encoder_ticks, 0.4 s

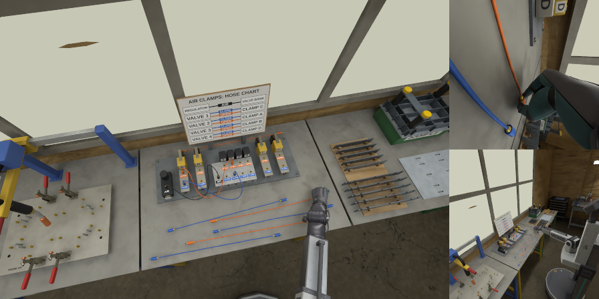R joints 29 79 173 -30 -25 -25, 724 -449 14, 2 -74 -67, 100 1 2, 0, tips 13 40 122, 16 63 122, 6 35 80, -8 28 66, -16 31 57. Torso joints 633. Base. Camera 493 103 1165, 47 -7 -88, -19 -98 -2
2379,2946,173,1701,1767,1767,0,13,40,122,16,63,122,6,35,80,-8,28,66,-16,31,57,633,0,0,2048

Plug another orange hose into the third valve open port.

2376,3002,164,1791,1704,1728,0,15,48,119,17,55,120,6,33,74,-8,28,63,-16,31,57,633,0,0,2048
